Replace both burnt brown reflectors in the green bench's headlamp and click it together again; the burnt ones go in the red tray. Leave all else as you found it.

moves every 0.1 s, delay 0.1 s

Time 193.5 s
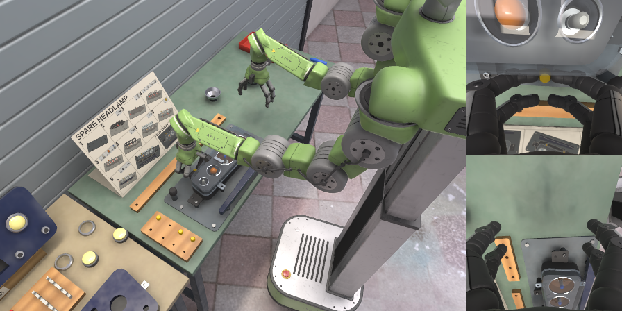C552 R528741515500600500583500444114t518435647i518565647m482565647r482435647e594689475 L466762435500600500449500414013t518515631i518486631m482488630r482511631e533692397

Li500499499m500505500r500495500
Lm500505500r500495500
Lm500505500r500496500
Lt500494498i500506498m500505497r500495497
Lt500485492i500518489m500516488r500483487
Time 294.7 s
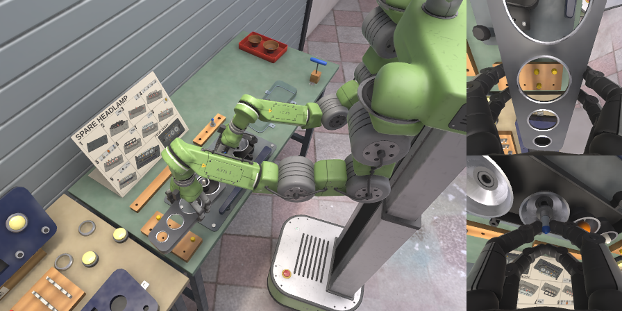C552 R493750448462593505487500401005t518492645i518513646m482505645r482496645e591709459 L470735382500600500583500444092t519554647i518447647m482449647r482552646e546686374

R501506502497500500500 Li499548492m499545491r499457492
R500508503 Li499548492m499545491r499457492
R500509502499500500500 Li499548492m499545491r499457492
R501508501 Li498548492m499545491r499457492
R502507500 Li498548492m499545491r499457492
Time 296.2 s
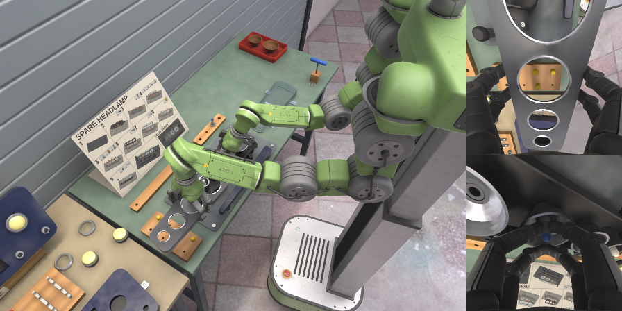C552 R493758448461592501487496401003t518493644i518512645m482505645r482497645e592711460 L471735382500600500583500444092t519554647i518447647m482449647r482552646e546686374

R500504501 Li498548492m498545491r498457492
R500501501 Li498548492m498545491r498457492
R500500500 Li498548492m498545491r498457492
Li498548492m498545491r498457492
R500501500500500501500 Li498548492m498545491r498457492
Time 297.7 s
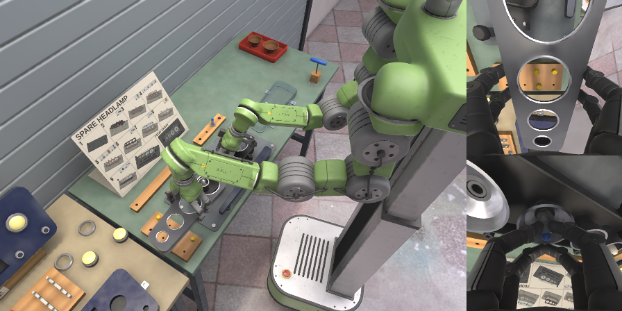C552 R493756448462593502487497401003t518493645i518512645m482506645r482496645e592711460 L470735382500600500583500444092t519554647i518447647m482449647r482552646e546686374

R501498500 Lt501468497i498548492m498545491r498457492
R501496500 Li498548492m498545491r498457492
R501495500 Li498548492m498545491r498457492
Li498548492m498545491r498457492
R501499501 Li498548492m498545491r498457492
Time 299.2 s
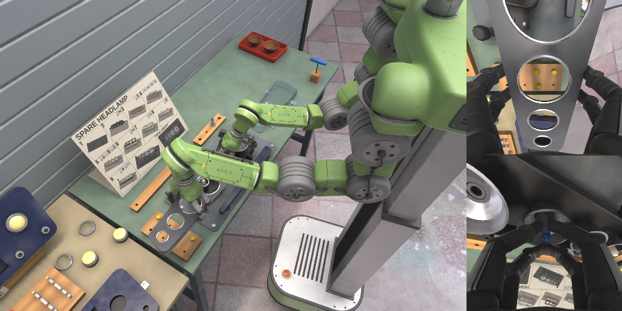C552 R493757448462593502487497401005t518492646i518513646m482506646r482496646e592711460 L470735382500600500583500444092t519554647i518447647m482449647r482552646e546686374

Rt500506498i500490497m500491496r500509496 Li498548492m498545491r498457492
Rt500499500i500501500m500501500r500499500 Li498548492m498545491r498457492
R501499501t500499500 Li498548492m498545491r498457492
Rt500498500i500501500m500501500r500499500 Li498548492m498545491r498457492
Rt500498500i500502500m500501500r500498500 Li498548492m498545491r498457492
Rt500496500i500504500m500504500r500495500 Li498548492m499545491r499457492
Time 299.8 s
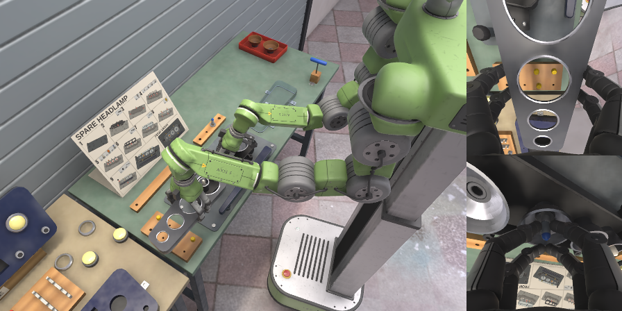C552 R493757448462593502487497401009t518490646i518515646m482508646r482494646e592711460 L470735382500600500583500444092t519554647i518447647m482449647r482552646e546686374

Rt500494500i500507500m500508500r500489500 Lt499468497i499548492m499545491r499457492
R501500500m500508500r500488500 Li499548492m499545491r499457492
Ri500505500r500488500 Li499548492m499545491r499457492
Ri500504500r500490501 Li499548492m499545491r499457492
Rr500491502 Li499548492m499545491r499457492
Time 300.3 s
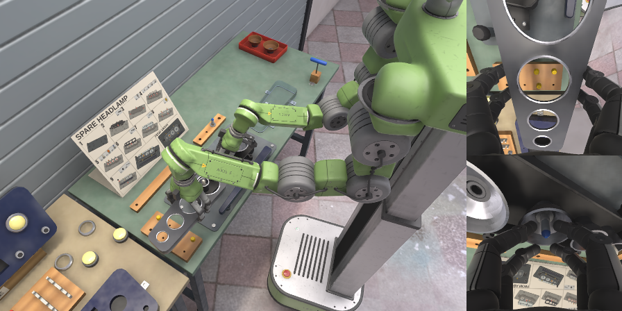C552 R493757448462593502487497401020t518483646i518520646m482516646r482485645e592711460 L470735382500600500583500444092t519554647i518447647m482449647r482552646e546686374

Ri500499501r500496502 Li499548492m499545491r499457492
Rt500504499i500494499m500493498r500504500 Li499548492m499545491r499457492
Rt500511496i500484495m500484494r500517494 Li499548492m499545491r499457492
Rt500517493i500476489m500476489r500526489 Li498548492m499545491r499457492
R501499500t500495502i500502502m500507502r500497502 Li498548492m499545491r499457492
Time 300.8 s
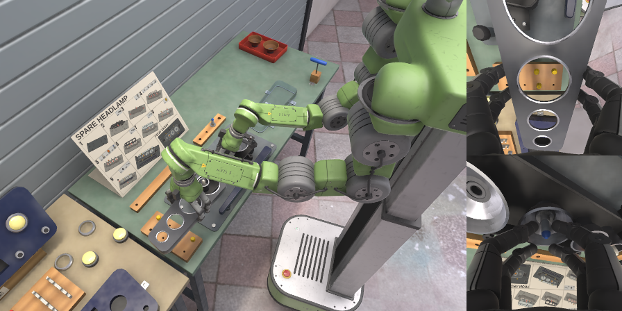C552 R493757448462593502487497401011t518488645i518515645m482511644r482485645e592711460 L470735382500600500583500444092t519554647i518447647m482449647r482552646e546686374

R502494500t500491503i500506503 Li498548492m498545491r498457492
R502487499t500490503i500506503r500491504 Li498548492m498545491r498457492
R501482499t500496501 Li498548492m498545491r498457492
R500482500t501500500i500501500r500499500 Li498548492m498545491r498457492
R500488500t500502500i500499500 Li498548492m498545491r498457492
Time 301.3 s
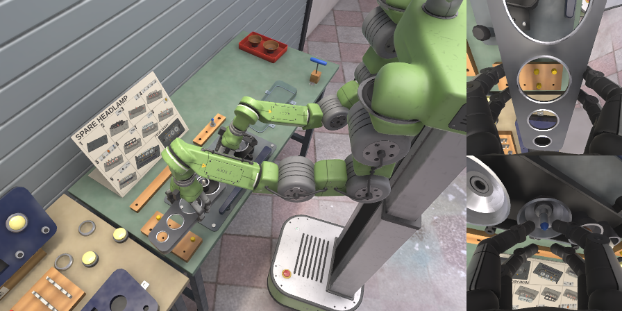C552 R493753448462593502487497401021t518481647i518518647m482517646r482483647e592710460 L470735382500600500583500444092t519554647i518447647m482449647r482552646e546686374

Li498548492m498545491r498457492
Li498548492m498545491r498457492
R502499500 Li498548492m498545491r498457492
Rt500503500i500498500m500499501r500501501 Li498548492m498545491r498457492
Rt500506500i500495500m500496501r500504501 Li498548492m498545491r498457492
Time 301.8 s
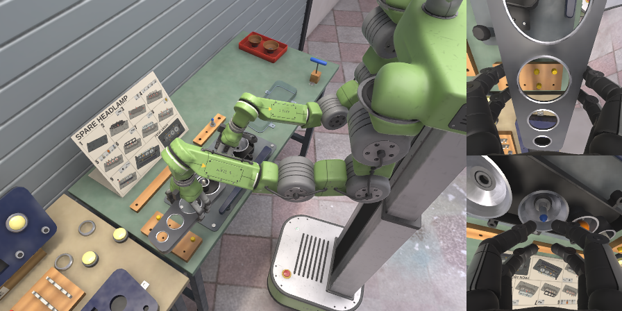C552 R493750448462593502487497401019t518483647i518517647m482517646r482483646e591710460 L470735382500600500583500444092t519554647i518447647m482449647r482552646e546686374

Rt500506500i500495500m500495500r500505500 Li498548492m498545491r498457492
Rt500506500i500495500m500494500r500506500 Li498548492m498545491r498457492
Rt500506500i500494500m500494500r500506500 Li498548492m498545491r498457492
Rt500506500i500494500m500494500r500506500 Li498548492m498545491r498457492
Rt500505500i500494500m500494500r500506500 Li498548492m498545491r498457492
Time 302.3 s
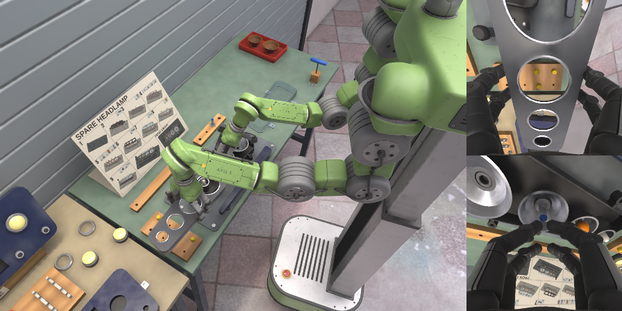C552 R493750448462593502487497401002t518492647i518510647m482511647r482490647e591710460 L470735382500600500583500444092t519554647i518447647m482449647r482552646e546686374

R501502501t500503498i500496498m500496498r500504498 Li498548492m498545491r498457492
R501507501t500514493i500481490m500482490r500519490 Li498548492m498545491r498457492
R502510501t500512494i500483492m500484492r500517492 Li498548492m498545491r498457492
R502512500t500507498i500491497m500492497r500509497 Li498548492m498545491r498457492
R503517500t500507497i500489495m500491496r500509496 Li498548492m498545491r498457492
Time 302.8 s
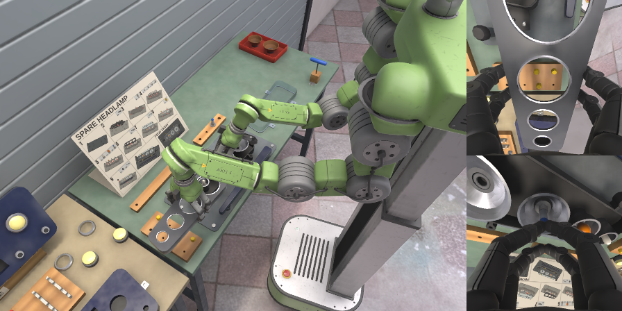C552 R493751448462592502487497401000t518496646i518507646m482506646r482495646e591710460 L471735382500600500583500444092t519554647i518447647m482449647r482552646e546686374

R503522501t501506498i500490496m500491497 Li498548492m498545491r498457492
R503524501r500508496 Li498548492m498545491r498457492
R503525501 Li498548492m498545491r498457492
R502526500 Li498548492m498545491r498457492
R502525500 Li498548492m498545491r498457492
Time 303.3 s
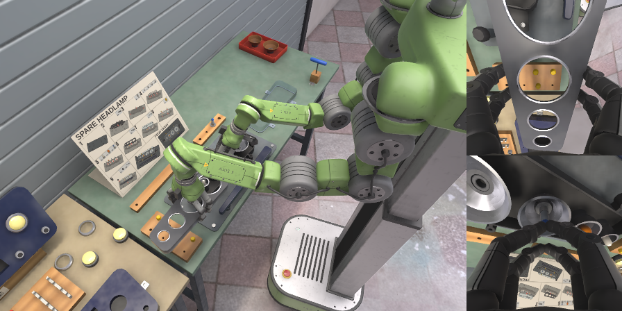C552 R493752448461592501487496401000t517497645i518509646m482506646r482494646e591710460 L472735383499600500583500444092t519554647i518447647m482449647r482552646e546686374

R502520500 Li498548492m498545491r498457492
R502514500 Li498548492m498545491r498457492
R501507500 Li498548492m498545491r498457492
R501502500 Li498548492m498545491r498457492
R501501499 Li498548492m498545491r498457492
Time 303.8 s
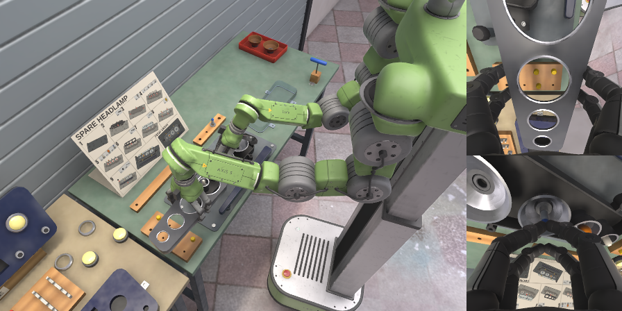C552 R493752448463593501487496401000t518497646i518509647m482506646r482494646e591710460 L471735382500600500583500444092t519554647i518447647m482449647r482552646e546686374

Lt501467497i498548492m498545491r498457492
Li498548492m498545491r498457492
Li498548492m498545491r498457492
R501502500 Li498548492m498545491r498457492
R501499500t500502498i500493496m500495497r500505497 Li498548492m498545491r498457492
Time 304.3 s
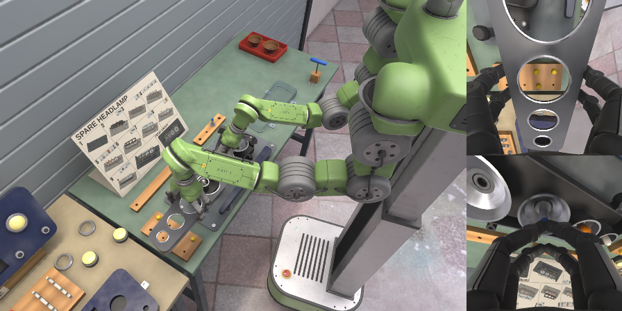C552 R493752448462593502487497401000t518497646i518508647m482506646r482494646e591710460 L471735382500600500583500444092t519554647i518447647m482449647r482552646e546686374

R501495500t500494500i500501499m500503499r500497499 Li498548492m498545491r498457492
R501495500t500487500i500509500m500510500r500490500 Li498548492m498545491r498457492
Rt500487501i500511501m500511501r500489501 Li498548492m498545491r498457492
Rm500509501 Li498548492m498545491r498457492
Li498548492m498545491r498457492
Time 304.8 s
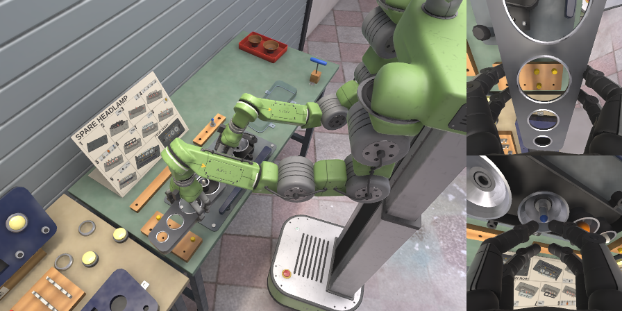C552 R493750448462593502487497401015t518484646i518515647m482515647r482485646e591710460 L470735382500600500583500444092t519554647i518447647m482449647r482552646e546686374

Li498548492m498545491r498457492
R501499501 Li498548492m498545491r498457492
R501493501 Li498548492m498545491r498457492
R501484501 Li498548492m498545491r498457492
R500477505 Li498548492m498545491r498457492
R498473513 Li498548492m498545491r498457492
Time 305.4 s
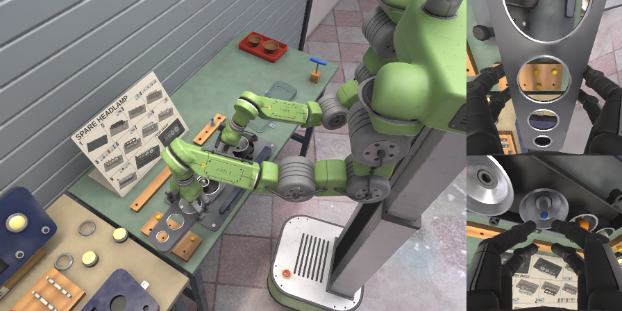C552 R493747448462593502487497401019t518482647i518518647m482518647r482483647e591709460 L470735382500600500583500444092t519554647i518447647m482449647r482552646e546686374

R494481527 Li498548492m498545491r498457492
R490491541501500500500 Li498548492m498545491r498457492
R488498549 Li498548492m498545491r498457492
R487499552501500500500 Li498548492m498545491r498457492
R487500553 Li498548492m498545491r498457492
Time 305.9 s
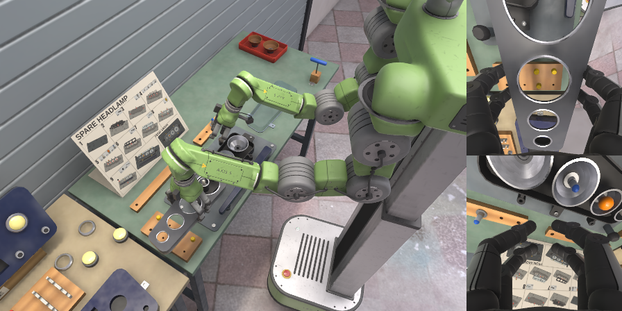C552 R489739464462593502488497401019t518482647i518518647m482518647r482483647e586707464 L470735382500600500583500444092t519554647i518447647m482449647r482552646e546686374

R488499552502501500500 Lt499468497i498548492m499545491r498457492
R488499551 Li498548492m499545491r499457492
R488500551502500500500 Li499548492m499545491r499457492
R490508546 Li499548492m499545491r499457492
R492518537 Li499548492m499545491r499457492
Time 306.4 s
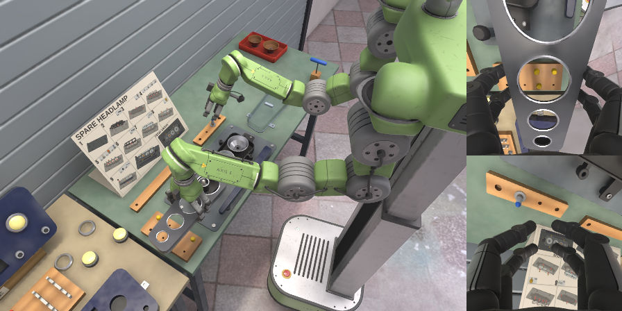C552 R481740495463593504487499401019t518482647i518518647m482518647r482483647e576703474 L470735382500600500583500444092t519554647i518447647m482449647r482552646e546686374

R495530523 Li498548492m499545491r499457492
R499538509 Li498548492m499545491r499457492
R501535500 Li498548492m498545491r498457492
R501526498 Li498548492m498545491r498457492
R502520498 Li498548492m498545491r498457492
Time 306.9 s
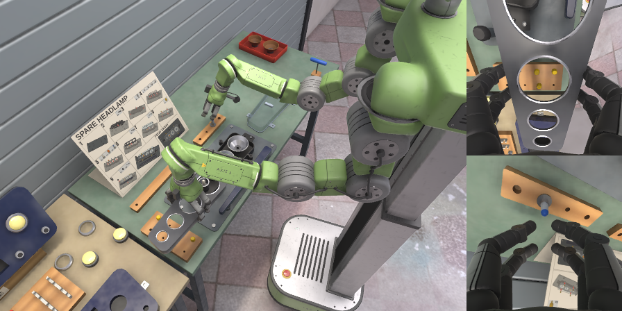C552 R479755504463593504487500401019t518482647i518518647m482518647r482483647e575704477 L470735383500600500583500444092t519554647i518447647m482449647r482552646e546686374

R502516499 Li498548492m498545491r498457492
R501510500 Li498548492m498545491r498457492
R501503500 Li498548492m498545491r498457492
Li498548492m498545491r498457492
Li498548492m498545491r498457492
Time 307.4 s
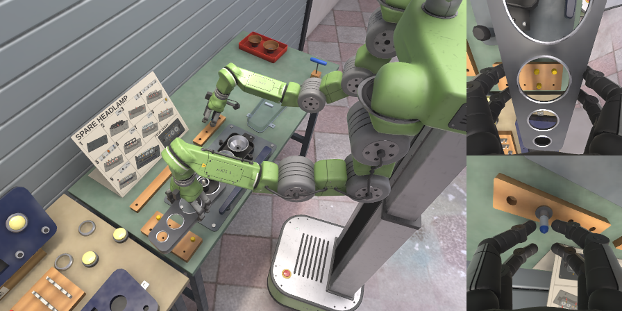C552 R479762503463593505487500401019t518482647i518518647m482518647r482483647e576706476 L470735383500600500583500444092t519554647i518447647m482449647r482552646e546686374

Li498548492m498545491r498457492
Li498548492m498545491r498457492
Li498548492m498545491r498457492
R501499499 Li498548492m498545491r498457492
Li498548492m498545491r498457492
Li498548492m498545491r498457492
Li498548492m498545491r498457492
Li498548492m498545491r498457492
Rt500505500i500495500m500495500r500505500 Li498547492m498545491r498457492
Ri500494500r500506500 Li498547492m498545491r498457492
R501498501t500505500m500495500 Li498548492m498545491r498457492
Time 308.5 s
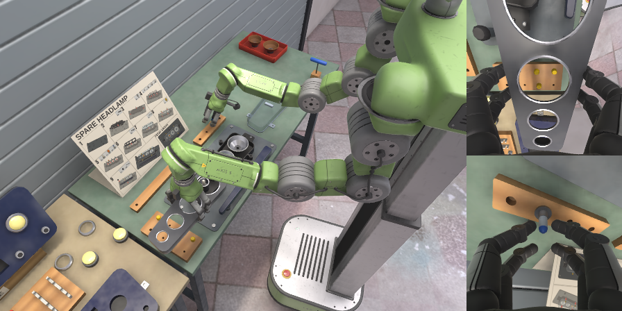C552 R479762503463593505487500401017t518483647i518517647m482517647r482483647e576706476 L470735383500600500583500444092t519554647i518447647m482449647r482552646e546686374

Rt500505500i500494500m500494500r500506500 Li498548492m498545491r498457492
Rt500501500i500499500m500495500r500506500 Li498548492m498545491r498457492
Rm500494500r500506500 Li498547492m498545491r498457492
Ri500499499m500494500r500506500 Li498547492m498545491r498457492
Rt500512495i500482492m500486493r500514493 Li498547492m498545491r498457492
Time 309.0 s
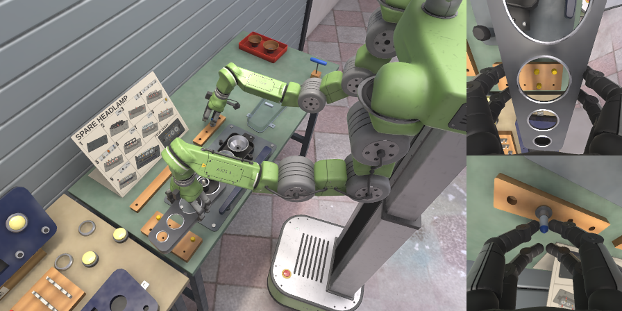C552 R479762503463593505487500401010t518487647i518513648m482508647r482493647e576706476 L470735383500600500583500444092t519554647i518447647m482449647r482552646e546686374

Rt500525487i500465480m500470480r500531479 Li498548492m498545491r498457492
Rt500535477i500453464m500458463r500543462 Li498548492m498545491r498457492
Rt500535476i500453463m500458464 Li498547492m498545491r498457492
Li498547492m498545491r498456492
Rt500534477 Li498547492m498545491r498456492
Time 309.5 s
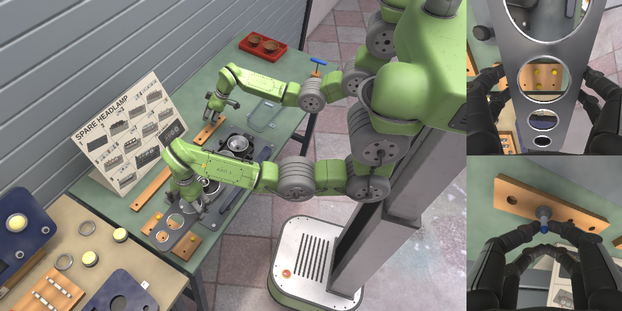C552 R479762503463593505487500401005t518490646i518511646m482505645r482496645e576706476 L470735383500600500583500444092t519554647i518447647m482449647r482552646e546686374

Rt500533478 Li498548492m498545491r498457492
Li498548492m498545491r498457492
Li498547492m498545491r498457492
R502497500 Li498547492m498545491r498456492
R502490500 Lt501467497i498547492m498545491r498456492
R501482500 Li498547492m498545491r498457492
R501472500 Li498548492m498545491r498457492
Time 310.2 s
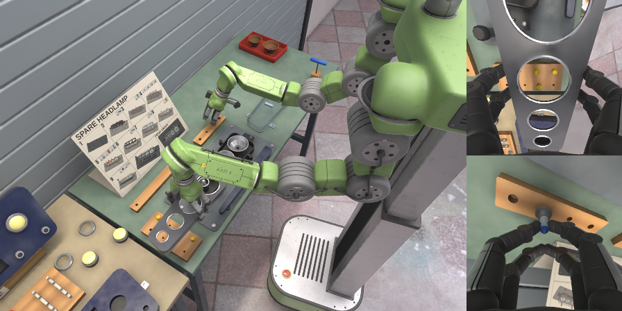C552 R479759503463593505487500401004t518490646i518511646m482505645r482496645e576706476 L470735383500600500583500444092t519554647i518447647m482449647r482552646e546686374

R503465497 Li498548492m498545491r498456492
R507461491 Li498548492m498545491r498456492
R514467482 Li498548492m498545491r498456492
R523480469 Li498548492m498545491r498456492
R530492459 Li498548492m498545491r498456492
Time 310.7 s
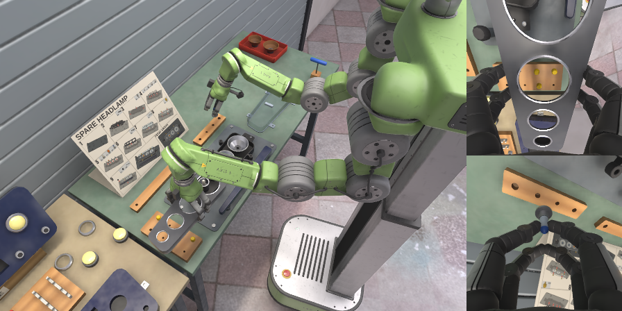C552 R483742498462593505487500401004t518490646i518511646m482505645r482496645e578704475 L470735383500600500583500444092t519554647i518447647m482449647r482552646e546686374

R533498455e532507482 Li498548492m498545491r498456492e498501500
R533500455 Li498548492m498545491r498456492
R533501455 Li498548492m498545491r498456492
R531504458 Li498548492m498545491r498456492
R525510466 Li498548492m498545491r498456492
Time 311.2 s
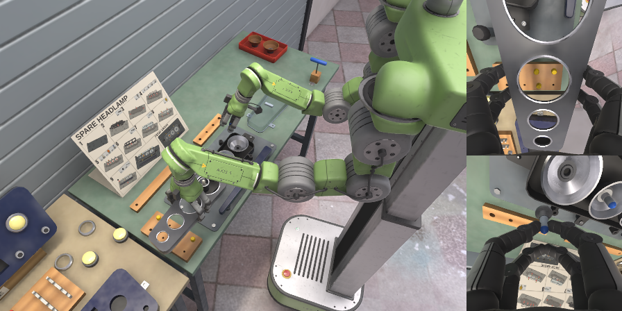C552 R500741474462593505487500401004t518490646i518511646m482505645r482496645e595708466 L471735382500600500583500444092t519554647i518447647m482449647r482552646e546686374

R518517476 Li498548492m498545491r498456492
R510520488 Li498548492m498545491r498456492
R504517497 Li498548492m498545491r498456492
R501509500 Li498548492m498545491r498456492
Li498548492m498545491r498456492
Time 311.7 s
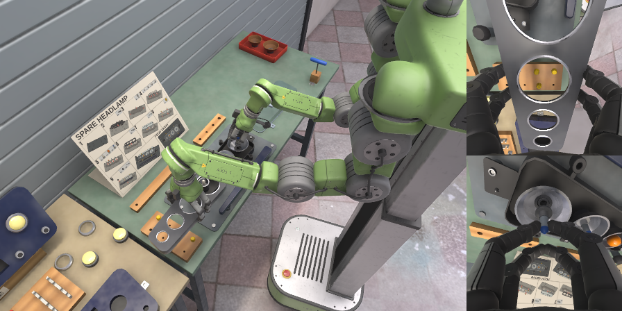C552 R506749466463593505487500401004t518490646i518511646m482505645r482496645e604711464 L470735383500600500583500444092t519554647i518447647m482449647r482552646e546686374

Li498548492m498545491r498456492
R502499500 Li498548492m498545491r498456492
R502501500e499507500 Li498548492m498545491r498456492e498505500
R501505501499500501500 Li498548492m498545491r498456492
R501507501498500501500 Lt499468497i498548492m499545491r498456492
R501507501 Li498548492m499545491r499456492
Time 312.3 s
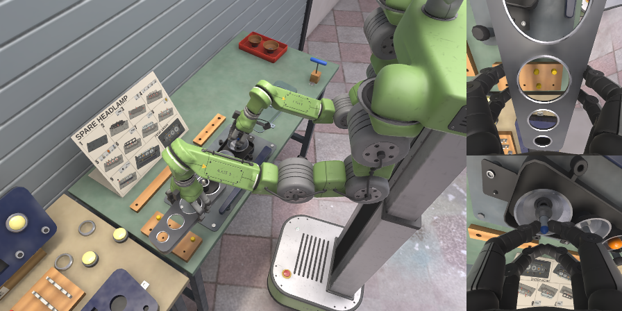C552 R506751466462593504487499401004t518490646i518511646m482505645r482496645e604713464 L471735382500600500583500444092t519554647i518447647m482449647r482552646e546688374

R501509501 Li499548492m499545491r499456492
R501508500500500501500 Li499547492m499545491r499456492
R501505500 Li499547492m499545491r499456492
R502503500 Li498547492m499545491r499456492
Li498547492m499545491r498456492
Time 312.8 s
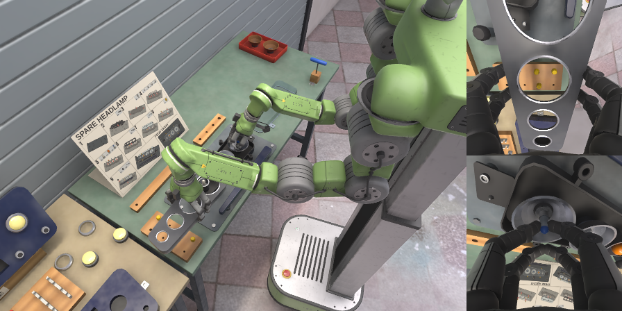C552 R506755466461592503487498401004t518490646i518511646m482505645r482496645e606714464 L470735383500600500583500444092t519554647i518447647m482449647r482552646e546688374

Li498547492m498545491r498456492
Li498547492m498545491r498456492
Rt500521489i500468481m500472482r500528481 Li498547492m498545491r498456492
Rt500504499i500494498m500494498r500506498 Li498547492m498545491r498456492
Rt500499500i500501500m500501500r500499500 Li498547492m498545491r498456492
Rt500499500i500501500m500501500r500499500 Li498547492m498545491r498456492
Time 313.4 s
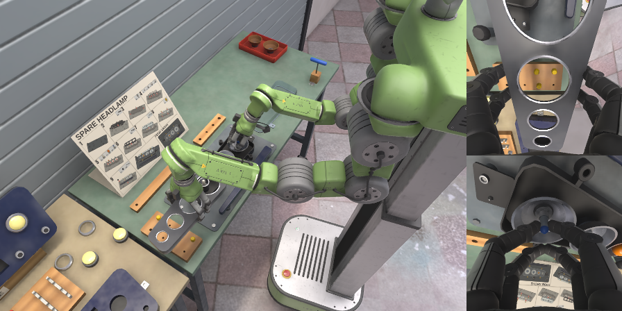C552 R506755466461592503487498401006t518489646i518511647m482505645r482495646e606714464 L470735382500600500583500444092t519554647i518447647m482449647r482552646e546688374

Rt500499499i500501499m500501499r500499499 Li498547492m498545491r498456492
Rt500498499i500501499m500501499r500499499 Li498547492m498545491r498456492
Rt500494500i500505500m500508500r500492500 Li498547492m498545491r498456492
Rt500493500i500505500m500509501r500491501 Li498547492m498545491r498456492
Rt500496501i500503500r500492501 Li498547492m498545491r498456492
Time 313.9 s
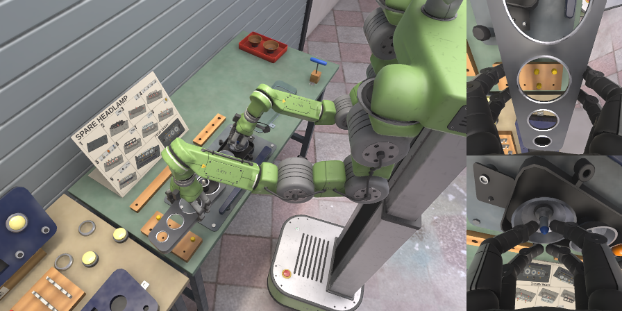C552 R506755466461592503487498401016t518484646i518516647m482511645r482490646e606714464 L470735383500600500583500444092t519554647i518447647m482449647r482552646e546688374

Rt500500501r500495501 Li498547492m498545491r498456492
Li498547492m498545491r498456492
Rt500501500m500501500 Li498547492m498545491r498456492
Rr500499500 Li498547492m498545491r498456492
Li498547492m498545491r498456492
Li498547492m498545491r498456492
Li498547492m498545491r498456492
R501497500 Li498547492m498545491r498456492
R501492500 Li498547492m498545491r498456492
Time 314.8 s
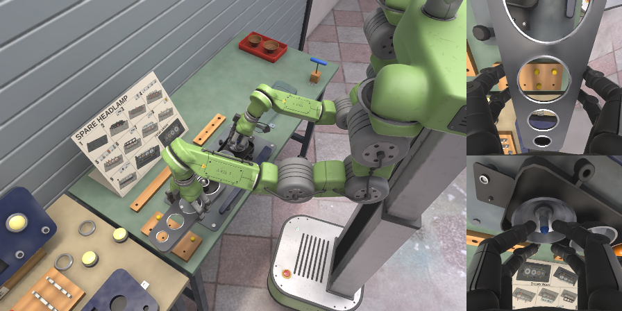C552 R506755466461592503487498401019t518482647i518518646m482517646r482483647e606714464 L470735383500600500583500444092t519554647i518447647m482449647r482552646e546688374

R501488500 Li498547492m498545491r498456492
R501486500 Li498547492m498545491r498456492
R501488500 Li498547492m498545491r498456492
Li498547492m498545491r498456492
Li498547492m498545491r498456492
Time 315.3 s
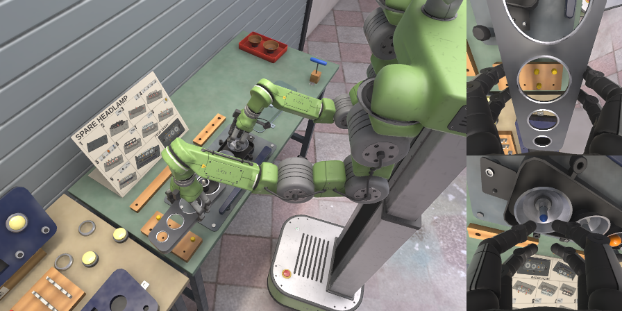C552 R506750466461592503487498401019t518482647i518518646m482517646r482483647e605713464 L470735382500600500583500444092t519554647i518447647m482449647r482552646e546688374

R501499500 Li498547492m498545491r498456492
Li498547492m498545491r498456492
Rt500505500i500496500m500496500r500505500 Li498547492m498545491r498456492
Ri500495500 Li498547492m498545491r498456492
Rt500505500m500496500r500505500 Li498547492m498545491r498456492
Rt500505500i500495500m500496500r500506500 Li498547492m498545491r498456492
Rt500505500i500495500m500496500r500506500 Li498547492m498545491r498456492
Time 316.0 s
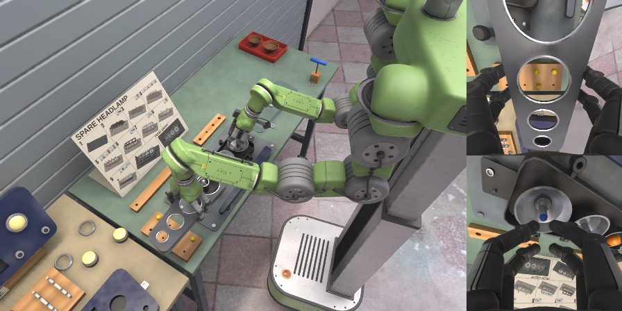C552 R506749466461592503487498401010t518487647i518514647m482514646r482487647e605713464 L470735383500600500583500444092t519554647i518447647m482449647r482552646e546688374

Rt500505500i500495500m500496500r500506500 Li498547492m498545491r498456492
Rt500505500i500495500m500496500r500506500 Lt501467497i498547492m498545491r498456492
Rt500504500i500495500m500496500 Li498547492m498545491r498456492
R502501500i500495500m500496500 Li498547492m498545491r498456492
R502505500t500503499i500496499m500497499r500505498 Li498547492m498545491r498456492
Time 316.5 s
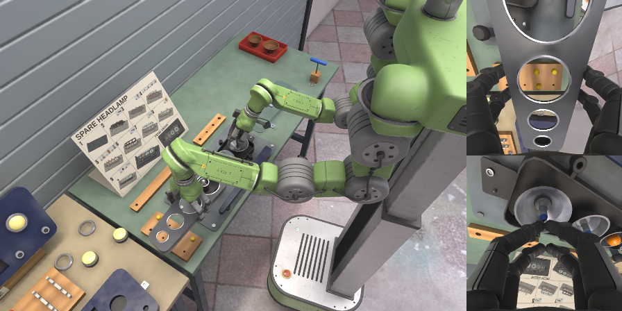C552 R506749466461592503487498401000t518494647i518508647m482508647r482494647e605713464 L470735383500600500583500444092t519554647i518446647m482449647r482552646e546688374

R501509500t500505498i500494497m500494498r500507497 Li498547492m498545491r498456492
R501511500m500495498r500506497 Li498547492m498545491r498456492
R502514500t500507497i500490495m500491496r500511495 Li498547492m498545491r498456492
R503519500t501505498 Li498547492m498545491r498456492
R503523501t501506498i500489496 Li498547492m498545491r498456492
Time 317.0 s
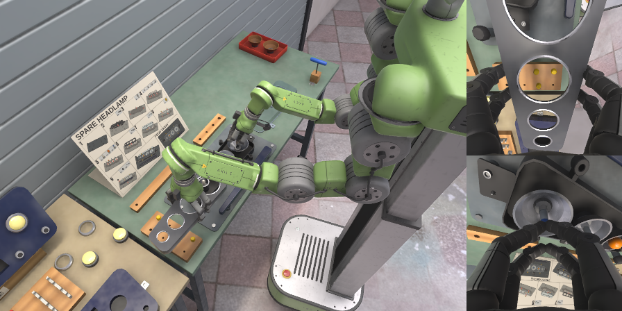C552 R506752466460592503487498401000t518497646i518508647m482508647r482495647e605713464 L471735382500600500583500444092t519554647i518446647m482449647r482552646e546688374

R503525501 Li498547492m498545491r498456492
R502525500 Li498547492m498545491r498456492
Li498547492m498545491r498456492
R502522499 Li498547492m498545491r498456492
R501516499 Li498547492m498545491r498456492
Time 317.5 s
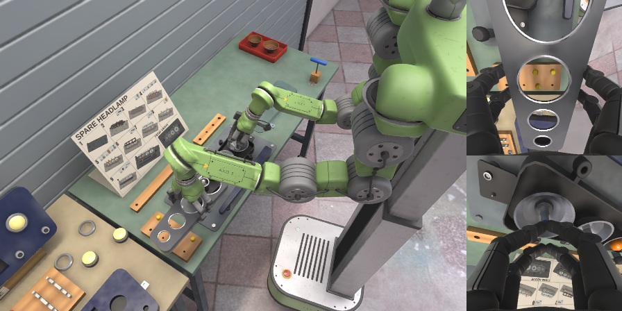C552 R506752466460592503487498401000t517496645i518509646m482508647r482496647e605714464 L471735382499600500583500444092t519554647i518446647m482449647r482552646e546688375

R501510499 Li498547492m498545491r498456492
R501504499 Li498547492m498545491r498456492
R500501499 Li498547492m498545491r498456492
R501501499 Li498547492m498545491r498456492
Li498547492m498545491r498456492
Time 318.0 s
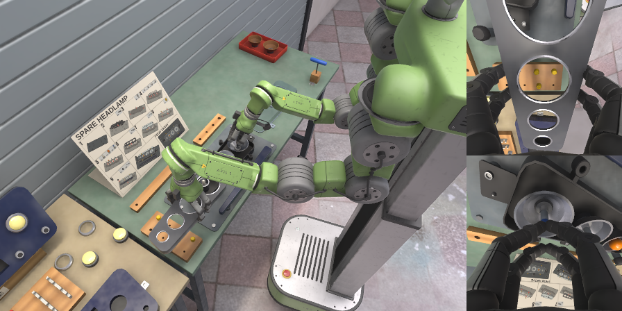C552 R506752466462592503487498401000t518496646i518508647m482508647r482496647e605713464 L470735383500600500583500444092t519554647i518446647m482449647r482552646e546688374

Li498547492m498545491r498456492
Li498547492m498545491r498456492
R501501500t500504499i500494498m500495498r500506498 Lt499468497i498547492m498545491r498456492
R501497500t500501500i500499500m500499500r500501500 Li498547492m499545491r498456492
R500494500t500499500i500501500m500501500r500499500 Li498547492m499545491r499456492
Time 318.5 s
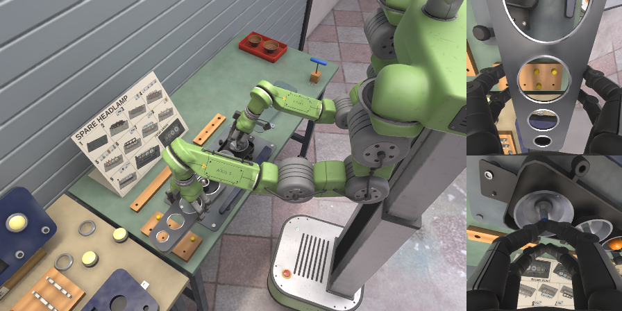C552 R506751466461592503487498401000t518496646i518508647m482508647r482496647e605713464 L471735382500600500583500444092t519554647i518446647m482449647r482552646e546688374

Rt500497500i500502500m500502500r500498500 Li498547492m499545491r499456492
R501498500t500491499i500507499m500506499r500492499 Li498547492m499545491r499456492
Rt500488499i500510499m500510499r500488499 Li498547492m499545491r498456492
Rt500490500i500508500m500508500 Li498547492m498545491r498456492
Rm500504500 Li498547492m498545491r498456492
